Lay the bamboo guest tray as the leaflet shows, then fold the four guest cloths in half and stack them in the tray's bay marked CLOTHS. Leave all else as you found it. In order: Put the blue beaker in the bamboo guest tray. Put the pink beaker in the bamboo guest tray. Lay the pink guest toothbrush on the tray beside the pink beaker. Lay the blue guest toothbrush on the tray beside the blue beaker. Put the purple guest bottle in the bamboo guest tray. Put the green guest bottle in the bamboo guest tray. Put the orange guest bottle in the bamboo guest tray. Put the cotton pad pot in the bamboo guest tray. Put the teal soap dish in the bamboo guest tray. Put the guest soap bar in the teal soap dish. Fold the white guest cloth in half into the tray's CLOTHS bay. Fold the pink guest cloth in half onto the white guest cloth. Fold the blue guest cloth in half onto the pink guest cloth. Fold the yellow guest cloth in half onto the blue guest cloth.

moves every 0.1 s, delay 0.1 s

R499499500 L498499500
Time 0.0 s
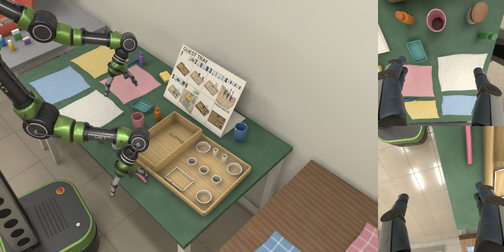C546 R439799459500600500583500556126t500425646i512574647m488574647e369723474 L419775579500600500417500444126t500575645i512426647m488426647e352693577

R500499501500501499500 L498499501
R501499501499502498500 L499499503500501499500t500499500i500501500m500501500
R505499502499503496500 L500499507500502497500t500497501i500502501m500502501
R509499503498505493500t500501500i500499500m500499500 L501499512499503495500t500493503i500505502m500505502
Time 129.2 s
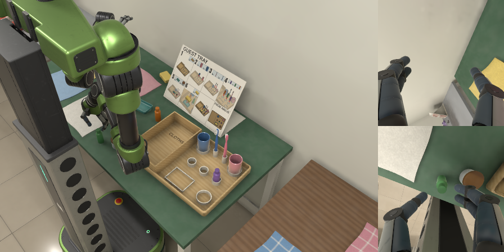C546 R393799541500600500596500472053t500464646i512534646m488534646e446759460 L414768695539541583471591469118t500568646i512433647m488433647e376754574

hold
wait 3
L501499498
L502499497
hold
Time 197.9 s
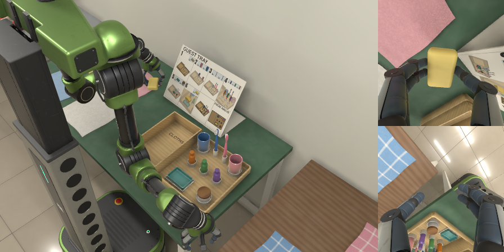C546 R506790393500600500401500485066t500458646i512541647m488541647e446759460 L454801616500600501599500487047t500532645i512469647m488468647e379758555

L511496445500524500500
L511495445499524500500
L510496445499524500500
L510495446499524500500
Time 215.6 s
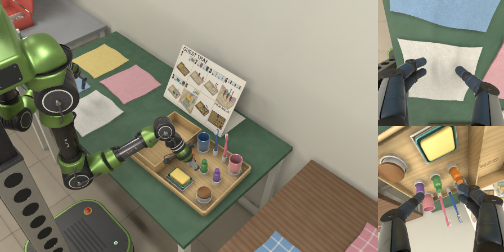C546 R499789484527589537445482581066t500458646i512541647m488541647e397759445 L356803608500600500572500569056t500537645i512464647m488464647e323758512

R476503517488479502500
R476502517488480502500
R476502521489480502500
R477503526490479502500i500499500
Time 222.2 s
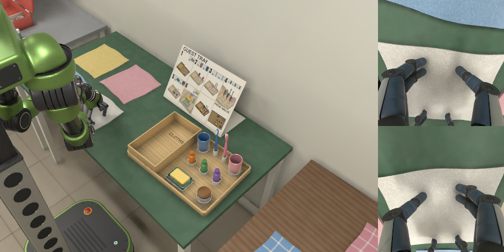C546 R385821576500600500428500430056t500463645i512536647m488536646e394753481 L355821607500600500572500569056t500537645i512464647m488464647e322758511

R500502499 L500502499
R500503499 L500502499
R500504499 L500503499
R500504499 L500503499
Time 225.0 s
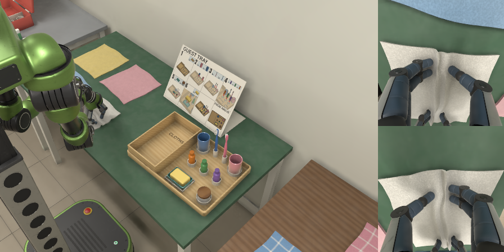C546 R385823576500600500428500431029t500478644i512523645m488524646e394752482 L355823607500600500572499570033t500525645i512476646m488475646e323758511

Rt500489501i500508501m500507501 L500502498t500507501i500493501m500494501
R500503498t500491502i500508502m500507502 Li500493501m500494501
Rt500492502i500508502m500507502 Lt500505501i500493501m500494501
Rt500500501i500501501m500501501 Lt500499500i500498501m500497501
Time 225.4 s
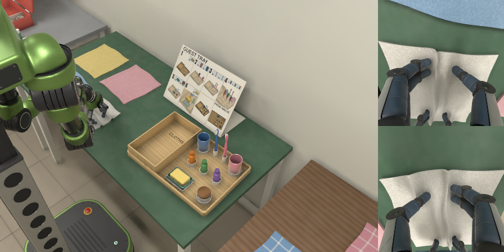C546 R385823577500600500428500431041t500470645i512527646m488527646e394752482 L356823607500600501572499570042t500531646i512472646m488473646e323758511

R500503498t500506499i500496500m500496500 Lt500497499i500501500m500501500
R500502498t500511498i500493499m500493499 Lt500493498i500505499m500504499
Lt500489498i500508499m500507499
R500503498t500513496i500489497m500489497 Lt500486496i500511498m500510498
Rt500508498i500491498m500490498 L500502499t500487497i500511498m500511498
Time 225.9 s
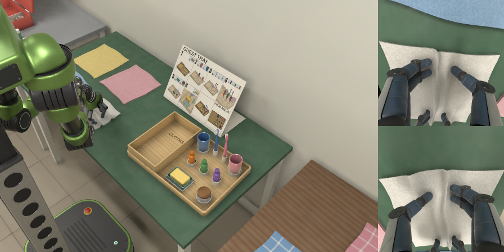C546 R385823576500600500428500430029t500478644i512524646m488524646e393752482 L355823607500600500572500570031t500524644i512476646m488476645e322758511

R501502499t500506499i500492499 Lt500489497i500512498m500511498
Rt500501501i500496500 Lt500495500i500508499
R501502499t500499502i500498501m500498501 Lt500500501i500505500m500504500
Rt500498502i500499501 L501502500t500503502i500502500m500502501
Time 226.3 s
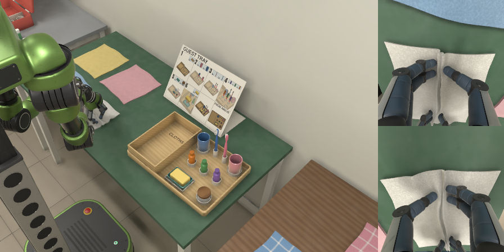C546 R385823576500600500428500431016t500484643i512517645m488517645e394752482 L355823607500600500572500570011t500512642i512484645m488485644e322758511

R501503499t500497501i500500501 Lt500504502i500501500m500500501
Rt500498501 L501502500t500504502i500501501m500500501
Rt500498501m500500501 Li500500501m500499501
Rt500497501i500502501m500502501 Lt500505502i500498501m500497501
R501503499t500495502i500503501m500503501 Lt500506502i500496501m500495501
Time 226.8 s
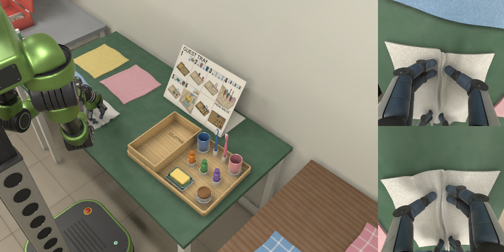C546 R385823576500600500428500431017t500483644i512517645m488517646e393752482 L355823607500600500572500570015t500516644i512483646m488485645e322758511

Rt500494502i500504501m500504501 Lt500506502i500495501m500494501
R501502499i500504501m500504501 Lt500507501m500493501
Rt500494501i500505501m500505501 Lt500507501i500495501m500493502
R501503499t500495501i500503501m500503501 Lt500505502i500497502m500495503
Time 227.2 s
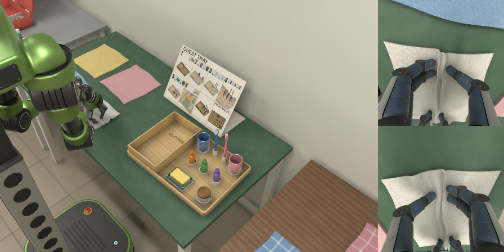C546 R385823576500600500428500431020t500481645i512519646m488519646e394752482 L355823607500600501572499570020t500519644i512481646m488482645e322758511

Rt500496502i500503502 Lt500499501i500499501m500498502
Rt500497501i500502501 L499502498t500494499i500503500m500502500
Rt500502500i500499500m500498500 Lt500488496i500508498m500507498
Rt500506498i500495499m500495499 Lt500491497i500506499m500505499
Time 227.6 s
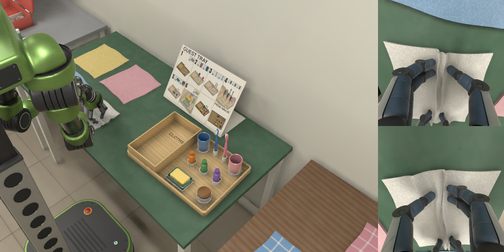C546 R385823577500600500428500431021t500481645i512519646m488519646e394752482 L355823607500600501572499570016t500516644i512482646m488483645e322758511

R500502498 L500502499t500497499i500504499m500502499
Rt500510497i500493498m500492498 Lt500499501i500504500m500502500
R501503499t500511496i500490497m500490497 Lt500501501i500502500
Rt500510496i500490497m500489497 Lt500496499i500506499m500504499
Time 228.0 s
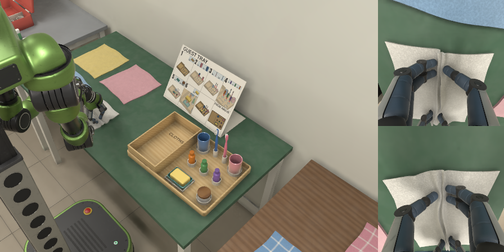C546 R384823576500600500428500431008t500489642i512514645m488514645e394752482 L355823607500600500572500570010t500512643i512484646m488485645e322758511

Rt500508497i500491497m500490497 Lt500492497i500509497m500508498
Rt500506498i500493498m500492498 Lt500493497m500507498
Rt500505499i500494499 Lt500496498i500507498
R501503499t500503499i500495499m500494499 Lt500498499i500504499m500504499
Rt500502500i500496500m500495499 L501502500t500499500i500503500m500503500
R501503499t500507498i500492498m500491498 Lt500495499i500506499m500506499
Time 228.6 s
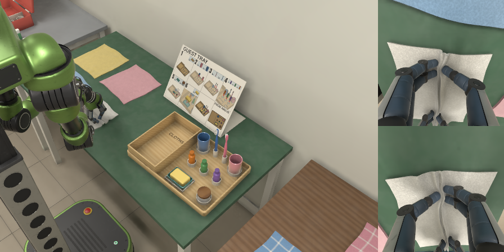C546 R384823576500600500428500430004t500491643i512512645m488512645e394752482 L355823607500600500572500570006t500510643i512487645m488487645e322758511

Rt500508497m500491497 Lt500491496i500509497m500509497
Rt500509496i500491497m500490497 Lt500490496i500510497m500510497
R502503500t500509496 Lm500510497
Ri500491497 Li500510497
Rm500490496
Rt500509496 Lm500510497
R502502500
hold
L501502500
R501503500 Lt500490496
hold
Li500510496
Lt500490495
Li500511496
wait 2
R502502499 L501501500
R502501499 L501500500
R502499500 L501498500
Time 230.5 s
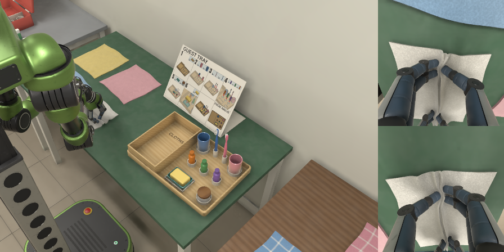C546 R385823576500600500428499430004t500491643i512512645m488512645e394752482 L355823607500600500572500570004t500509643i512488645m488488645e322758511

R501497500 L501496500
R501494499i500491497 L501493500
R501491499 L500491499m500510496
R500488498 L500488499
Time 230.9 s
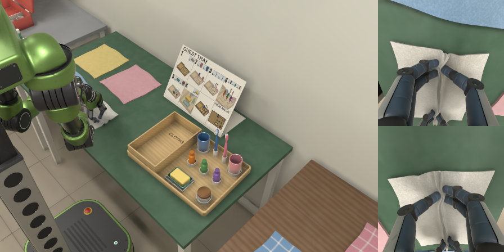C546 R385822577500600500428500431003t500491643i512511645m488511645e394753482 L355822607500600500572500570003t500509643i512488645m488489645e322758511

R500486498m500490497 L499485498
R500483498 L500482499
R500481499t500510496i500491497 L500480499
R500478499 L500478499
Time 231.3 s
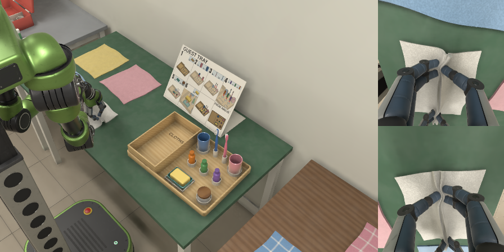C546 R385817576500600500428500430003t500491643i512511645m488511646e394753481 L355816607500600500572499570003t500509643i512489645m488489645e322758510

R500476499m500490496 L500476499
R500475499t500511495i500491496 L500475499
R500474499 L500474499
R500474499 L500474499
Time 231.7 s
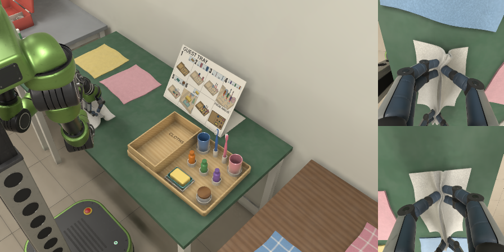C546 R385809576500600500428500430003t500491643i512510645m488511646e394753481 L355809607500600500572499570003t500509643i512489645m488489645e322758510

R500474499 L500474499
R500474499 L500474499
R500474498 L500474499
R500474498 L500474499
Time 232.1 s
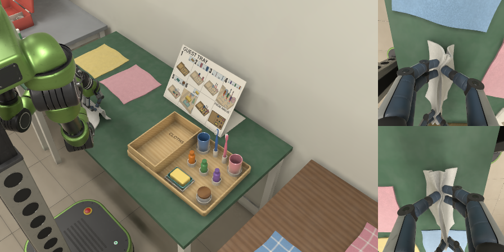C546 R385801576500600500428500431003t500491643i512510645m488511646e394753481 L355800607500600501572499570003t500509643i512489645m488489645e322758511

R500474498 L500474499
R500473499 L500474499
R500474499 L499474499
R500474499 L500474499
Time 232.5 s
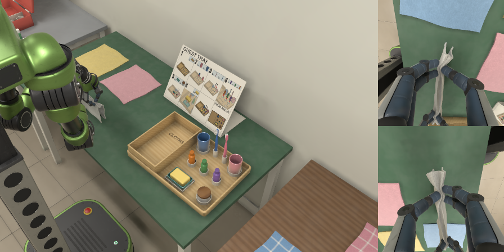C546 R385792576500600500428500430003t500491643i512510645m488511646e394752482 L355792607500600501572499570003t500509643i512489645m488489645e323758513

R500475498 L500475499
R500478499 L500478499
R500482498 L500482498
R500486499 L500487498
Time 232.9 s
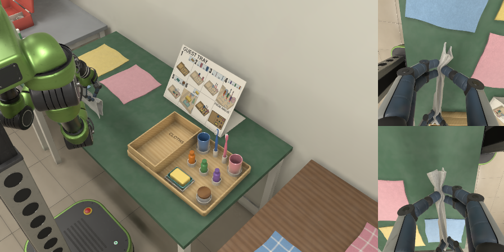C546 R385785576500600500428500431003t500491643i512510645m488511646e393752483 L355785607500600500572499570003t500509643i512489645m488489645e323758515

R500490498 L500490499
hold
hold
hold
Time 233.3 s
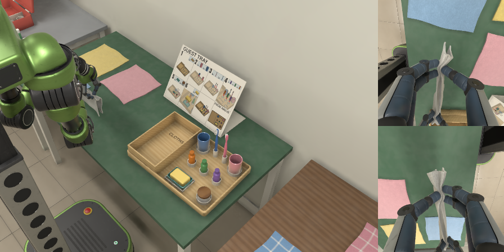C546 R385783576500600500428500430003t500491643i512510645m488511646e393751484 L355783607500600500572499570003t500509643i512489645m488489645e324759516

R500499499
hold
hold
hold
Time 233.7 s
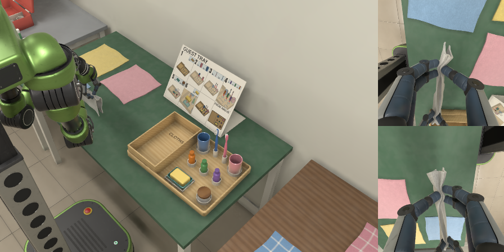C546 R385783576500600500428500431003t500491643i512510645m488511646e393751484 L355783607500600500572499570003t500509643i512489645m488489645e324759516

hold
hold
hold
hold
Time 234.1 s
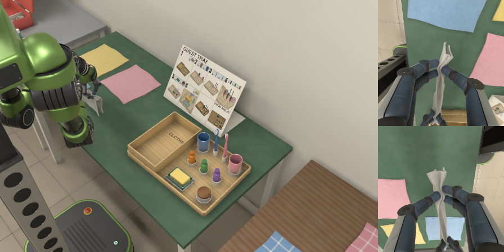C546 R385783576500600500428500431003t500491643i512510645m488511646e393751484 L355783607500600500572499570003t500509643i512489645m488489645e324759516

hold
hold
hold
B500501498
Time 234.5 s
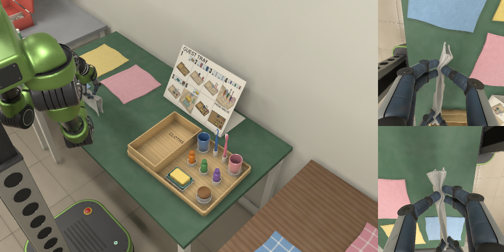C546 R385783576500600500428500431003t500491643i512510645m488511646e393751484 L355783607500600500572499570003t500509643i512489645m488489645e324759516

B500504492
B499508482
B497513471
B496519460
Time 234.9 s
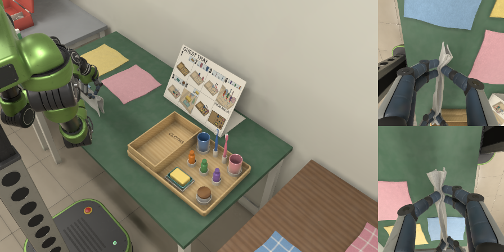C546 R388783576500600500425500434003t500491643i512510645m488511646e391751484 L360783608500600500575500566003t500509643i512489645m488489645e323759520

L498499499 B496524451
B495527443
Lm500509497 B495530436
B495533430
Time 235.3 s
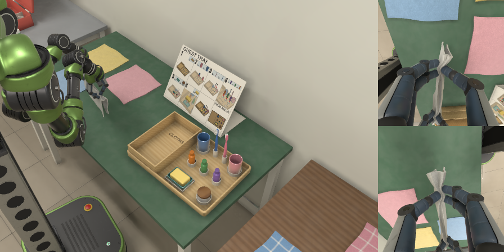C546 R395783576500600500414500448002t500491643i512510645m488511646e383751484 L373782612501600500585499552002t500509643i512489645m488490645e322759531

B494535426
Ri500491497 B494535424
B495536423
B495536423
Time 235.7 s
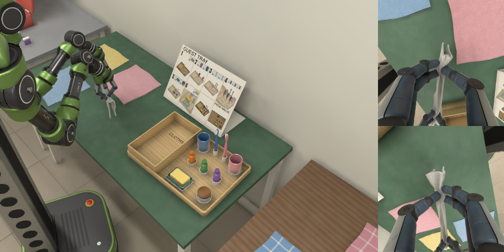C546 R405783573500600500405500469002t500491643i512509645m488511646e372751487 L392782613501600500595499531002t500509643i512489645m488491645e324759546

B494535425
B494533430
B495531435
Rm500490496 B496527441
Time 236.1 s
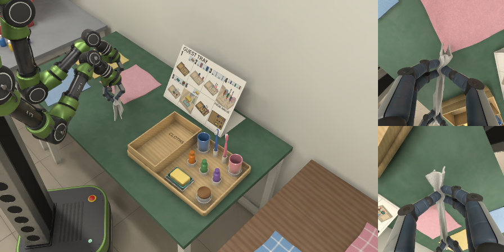C546 R414783568500600500400500491001t500491643i512509645m488510646e363751491 L410782611500600500600500510002t500509643i512489645m488491645e329759560

B496523449
B496519459
B497515469
Rm500490496 B498510479
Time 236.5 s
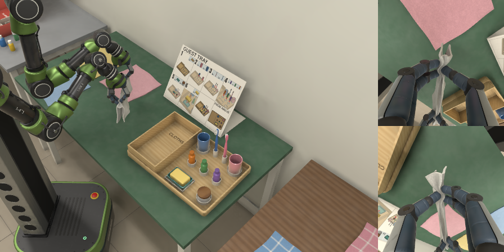C546 R419783564500600500400500504001t500492643i512509645m488510646e358751495 L421783607500600500600500496001t500509643i512490645m488491645e333759567

B499505490
hold
hold
hold
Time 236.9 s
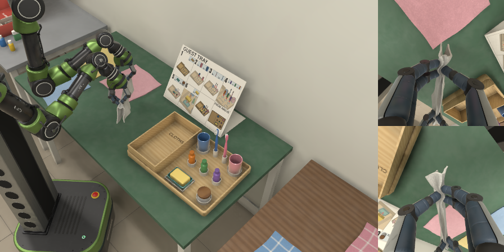C546 R420783564500600500400500506001t500492643i512509645m488510646e357752495 L422782606501600500600499495001t500509643i512490645m488491645e334759568

hold
hold
hold
hold
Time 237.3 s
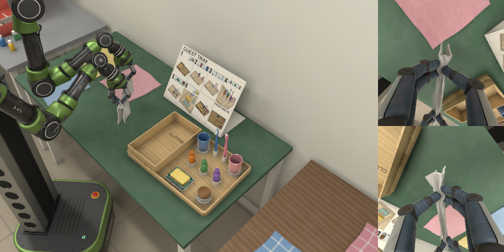C546 R420783564500600500400500506001t500492643i512509645m488510646e357751496 L422783606501600500600499495001t500509643i512490645m488491645e334759568

hold
hold
hold
hold
hold
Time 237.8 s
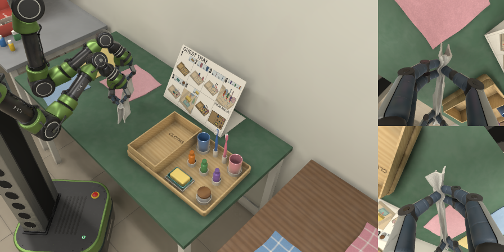C546 R420783564500600500400500506001t500492643i512509645m488510646e357751496 L422782606501600500600499495001t500509643i512490645m488491645e334759568

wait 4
R499500497500501500500 L501500497500501500500
R500500495500503500500 L504500495500503500500
R501502492500506500500 L510501491500506500500
R503503489500509500500 L515503488500509500500
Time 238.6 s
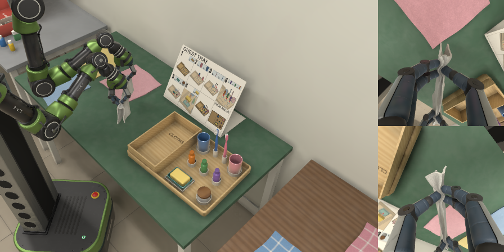C546 R420783563500600500400500507001t500492643i512509645m488510646e357752495 L423783605500600500600500493001t500509643i512490645m488491645e335759569

R504504485500512500500 L521504483500512500500t500489496
R506505482500514500500 L526505479500514500500
R506506479500516500500 L530506475500516500500
R507507479500518500500 L531506473500517499500t500489495i500510497m500509497
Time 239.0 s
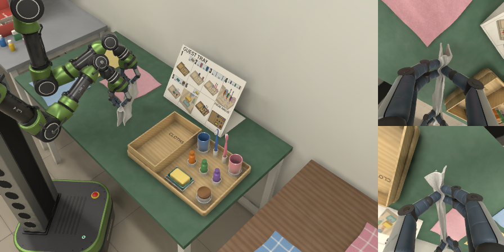C546 R421784559499600500402499521001t500492643i512509645m488510646e357752494 L430784600500600500598500480001t500508643i512489645m488491645e339759572

R507507479500518499500 L532506471500518499500
R507507480500518499500 L532506471500518499500m500509496
R507507480499518500500 L532507470500518500500i500511496m500509496
R507507481499518500500 L531507470499518500500
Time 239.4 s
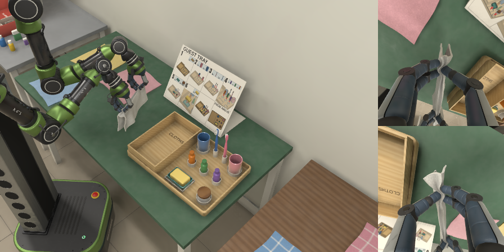C546 R424787552500600500408500540001t500492643i512509645m488510646e358753492 L441787591500600500592500461001t500508643i512490646m488491645e347759575

R508507481500518500500 L531506469499518499500
R509506482500517500500 L530506469499517499500
R510506482500516500500 L529506470500516499500
R512506482500513500500 L527506471500513500500
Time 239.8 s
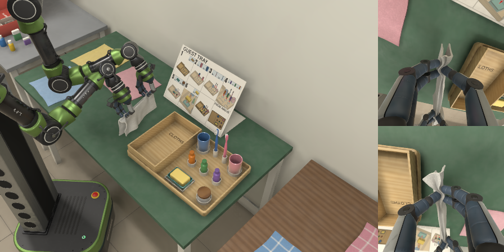C546 R427789547500600500418500557000t500492643i512509645m488510646e359752491 L451789581500600500582500443000t500508643i512490646m488491645e356759576

R514506482500511500500 L526505473500511499500
R515506482500508500500 L524505474500508499500
R516505481500506500500 L523505476500506499500
R517505481 L522504478
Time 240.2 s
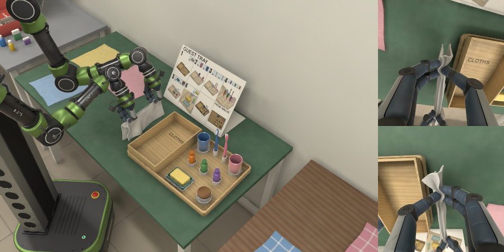C546 R432792541499600500425499566000t500492643i512509645m488510646e361752490 L460791572500600500575500434000t500508643i512490646m488491645e364757576

R518505481500503499500 L520505479499503500500
R517505482 L520504480
R516505482500502499500 L518505480500502500500
R515505483 L517504482
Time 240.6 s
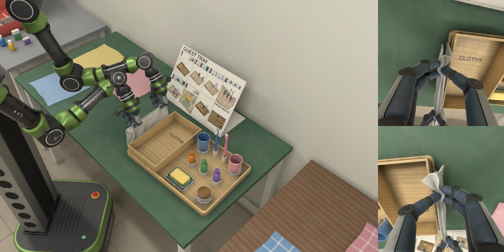C546 R438793535500600500427499569000t500492643i512509645m488510646e363752488 L467793566500600500573500432000t500508643i512490646m488491645e370756575

R515505483 L516504483500501499500
R514505484500501500500 L515504484
R514504485 L514505485
R513504486 L514505486
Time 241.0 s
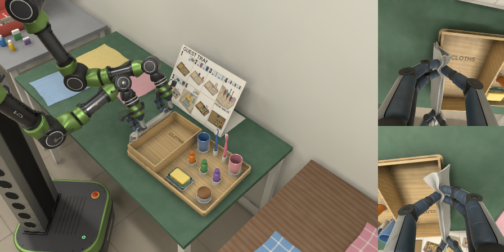C546 R443795530499600500428499569000t500492643i512509645m488510646e365752487 L472795560500600500572500431000t500508643i512490646m488491645e374754573

R513505486 L513505486
R513505486 L513504486
R511504487 L511503488
R510503489 L509503490
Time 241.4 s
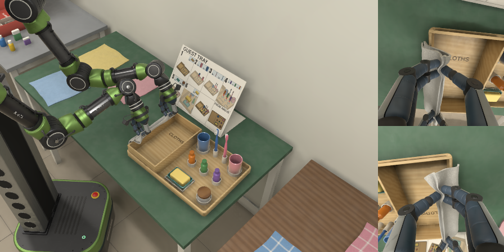C546 R447797525499600500428499570000t500492643i512509645m488510646e366752486 L477797556500600500572500431000t500508643i512490646m488491645e378753572

R506502492 L507502492
R504501494 L504501494
hold
hold
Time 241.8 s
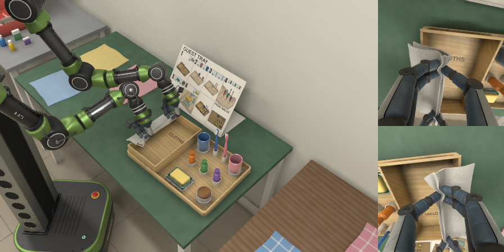C546 R450798523499600500428499570000t500492643i512509645m488510646e367752485 L479798553500600500572499431000t500508643i512490646m488491645e380752571

L500499499
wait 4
L499499500
hold
R498499500
hold
hold
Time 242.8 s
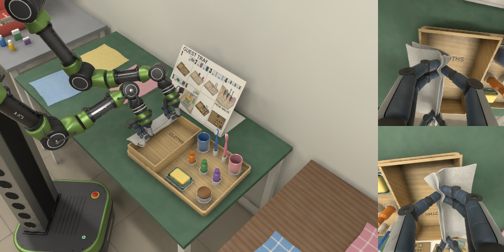C546 R450798523500600500428500570000t500492643i512509645m488510646e367752485 L479798553501600499572499431000t500508643i512490646m488491645e380752571

hold
R500501499 L500500499
R501503498 L501502499
R502505497 L502505498
R503508496 L503508497
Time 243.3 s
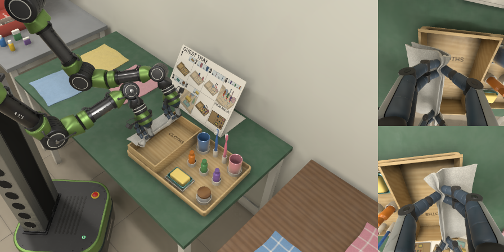C546 R450799523499600500428499570000t500492643i512509645m488510646e367752485 L480799553500600500572499431000t500508643i512490646m488491645e381752571

R505510495 L505510495
R506513495 L506512495
R506514494 L507513494
R506514494 L506514495
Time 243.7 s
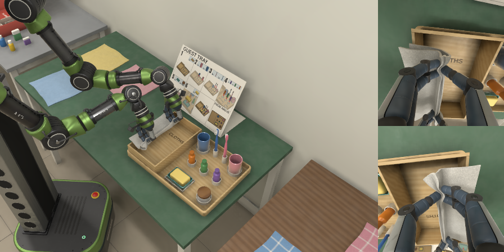C546 R452803521499600500428499570000t500492643i512509645m488510646e368751485 L482803552500600500572499431000t500508643i512490646m488491645e382751571

R507514494 L507514495
R507514494 L506514495
R506513494 L507513494
R506513494 L506513494
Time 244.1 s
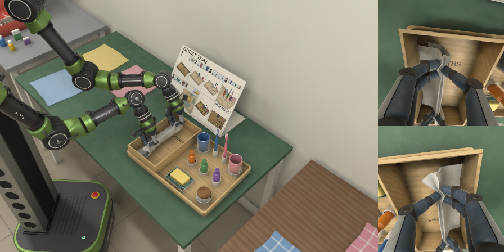C546 R455808520499600500428499570000t500492643i512509645m488510646e369751485 L484808550500600500572499431000t500508643i512490646m488491645e385750570

R506512494 L506512494
R506512494 L506511494
R505511494 L506511494
R505510493 L505510494
